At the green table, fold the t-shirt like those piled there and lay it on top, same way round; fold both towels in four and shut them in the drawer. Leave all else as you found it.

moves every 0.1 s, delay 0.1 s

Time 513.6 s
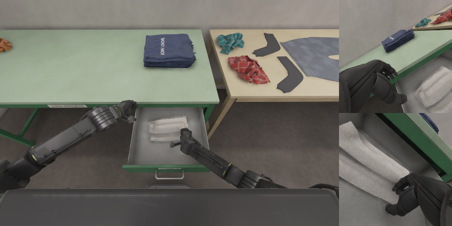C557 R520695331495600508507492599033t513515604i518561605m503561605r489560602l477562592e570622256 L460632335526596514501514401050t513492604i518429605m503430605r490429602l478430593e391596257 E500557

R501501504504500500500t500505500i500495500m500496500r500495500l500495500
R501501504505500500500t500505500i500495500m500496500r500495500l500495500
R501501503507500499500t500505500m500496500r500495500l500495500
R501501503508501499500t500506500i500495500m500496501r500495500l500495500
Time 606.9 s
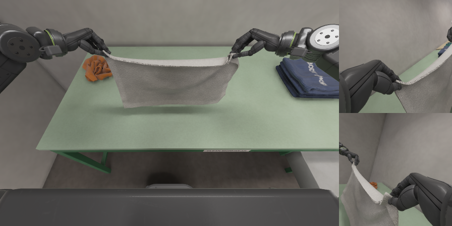C557 R554566353433574510456450575001t514529604i518542605m504541606r489538602l477540592e625553265 L447566352552582522470542415000t512466605i518457606m504459606r490462602l477460592e378564263 E500557

hold
hold
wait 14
B499505500
B497513500
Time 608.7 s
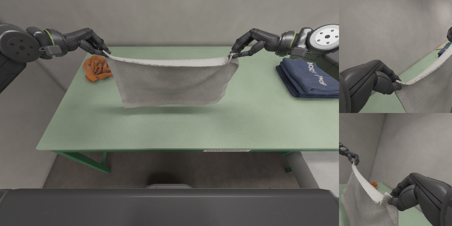C557 R554566353433574510456450575001t514529604i518542605m504541606r489538602l477540592e625553265 L447566352552582522470542415000t512466605i518457606m504459606r490462602l477460592e378564263 E500557

B496522500
B494531500
B492540500
B491547501
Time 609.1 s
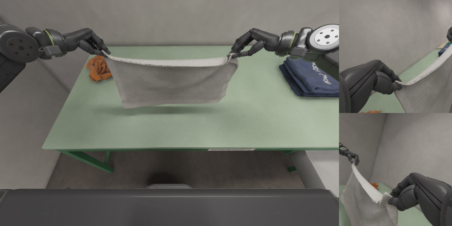C557 R553566353433573510456450575001t514529604i518542605m504541606r489538602l477540592e624553265 L447566352552582522470542415000t512466605i518457606m504459606r490462602l477460592e376564263 E500557

B490553501
B489558500
B488562500
R499499499 B487566501
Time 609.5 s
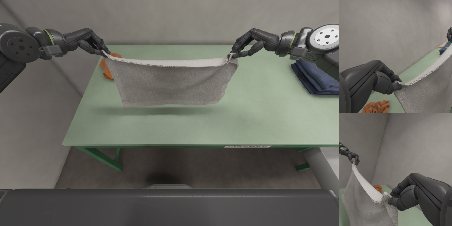C557 R554566353433573510456450575001t514529604i518542605m504541606r489538602l477540592e625553265 L447566352552582522470542415000t512466605i518457606m504459606r490462602l477460592e377564263 E500557

B486568501
B487568500
B487567500
B487565501
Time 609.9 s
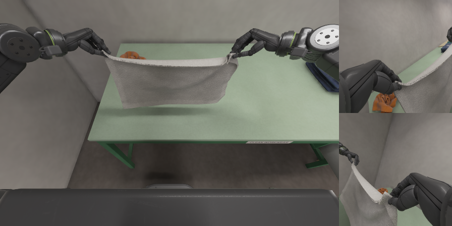C557 R554566353433574510456450575001t514529604i518542605m504541606r489538602l477540592e625553265 L447566352553582522470542415000t512466605i518457606m504459606r490462602l477460592e378564263 E500557

B488561501
B489557500
B490551500
B491545500
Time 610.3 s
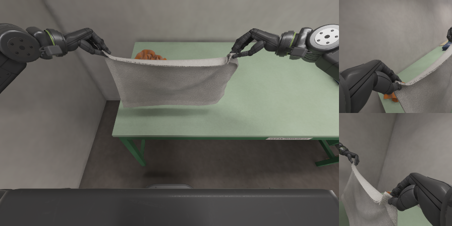C557 R554566353433574510456450575001t514529604i518542605m504541606r489538602l477540592e626553265 L447566352553582522470542415000t512466605i518457606m504459606r490462602l477460592e378564263 E500557

B493537501
B495529500
B496519500
B498510500
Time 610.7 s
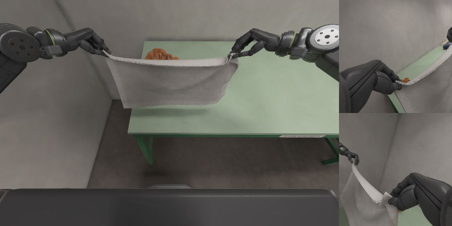C557 R555566353433574510456450575001t514529604i518542605m504541606r489538602l477540592e626553265 L448566352553582522470543415000t512466605i518457606m504459606r490462602l477460592e379564264 E500557

hold
hold
hold
hold
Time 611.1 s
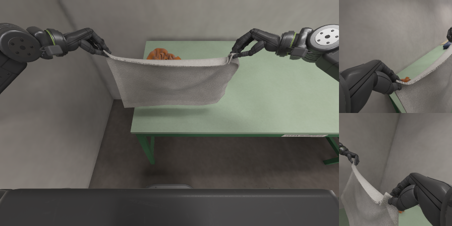C557 R554566353433574510456450575001t514529604i518542605m504541606r489538602l477540592e625553265 L447566352552582522470542415000t512466605i518457606m504459606r490462602l477460592e378564263 E500557

hold
hold
hold
hold
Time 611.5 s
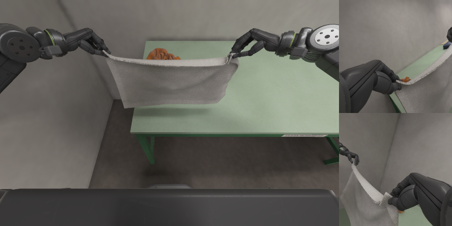C557 R554566353433574510456450575001t514529604i518542605m504541606r489538602l477540592e625553265 L447566352553582522470542415000t512466605i518457606m504459606r490462602l477460592e378564263 E500557

hold
hold
hold
hold
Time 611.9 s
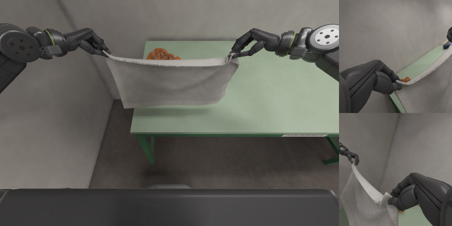C557 R554566353433574510456450575001t514529604i518542605m504541606r489538602l477540592e625553265 L447566352552582522470542415000t512466605i518457606m504459606r490462602l477460592e378564263 E500557

hold
hold
hold
hold
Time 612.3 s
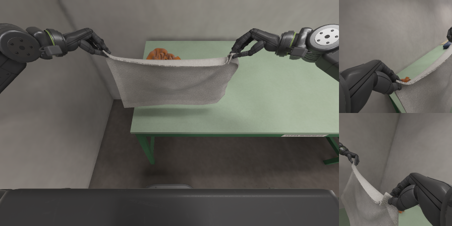C557 R554566353433574510456450575001t514529604i518542605m504541606r489538602l477540592e625553265 L447566352552582522470542415000t512466605i518457606m504459606r490462602l477460592e378564263 E500557

hold
hold
hold
hold
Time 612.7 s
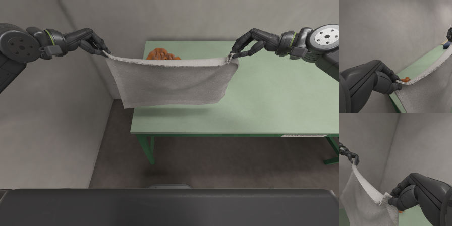C557 R554566353433574510456450575001t514529604i518542605m504541606r489538602l477540592e625553265 L447566352552582522470542415000t512466605i518457606m504459606r490462602l477460592e378564263 E500557

hold
hold
hold
hold
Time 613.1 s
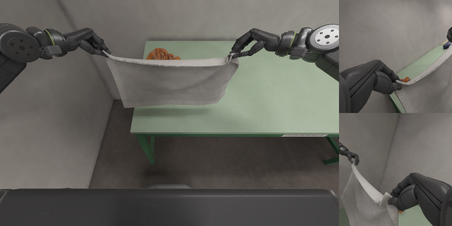C557 R554566353433574510456450575001t514529604i518542605m504541606r489538602l477540592e625553265 L447566352552582522470542415000t512466605i518457606m504459606r490462602l477460592e378564263 E500557

R499500511500502498500 L499501512
R498501524500505497500 L499502524501501500500
R498504532500507495500 L499505533
R498506533500508495500 L499508534
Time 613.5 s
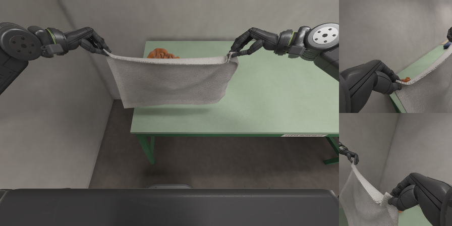C557 R554567356434574511457451575001t514529604i518542605m504541606r489538602l477540592e624553268 L447566355553582522470543415000t512466605i518457606m504459606r490462602l477460592e379565266 E500557

R498509529500508495500 L498510530501501501500
R499510523500508495500 L498511524
R498512518500508495500 L498512519501501501500
R499514514500508494500 L499515515501501500500
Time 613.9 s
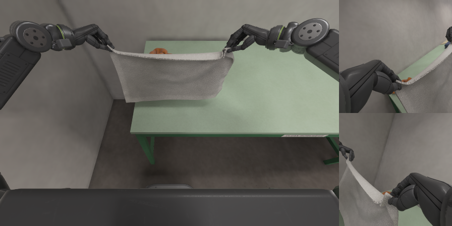C557 R553569366439578515460453579001t514529604i518542605m504542606r489538602l477540592e621553274 L446570365553582522468543415000t512466605i518457606m504459606r490462602l477460592e384569273 E500557

R499516510500508494500 L499517511501501500500
R499517506500508494500 L499519507
R499520500500507494500e500493501 L500520501501499502500
R499523495500506494500 L500523495500497504500
